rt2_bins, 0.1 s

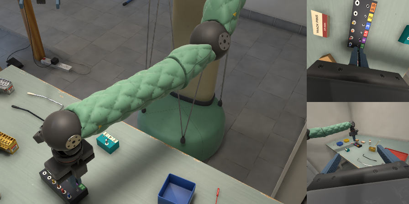R 543 -372 261, 78 63 -7, 63 -77 11, 110. L 991 78 77, -1 -5 -100, -96 27 0, 5. Camera 1336 474 831, -65 -32 -69, -45 89 1

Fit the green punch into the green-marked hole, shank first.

0 128 128 128 128 128 128 0 128 128 126 128 128 128 255
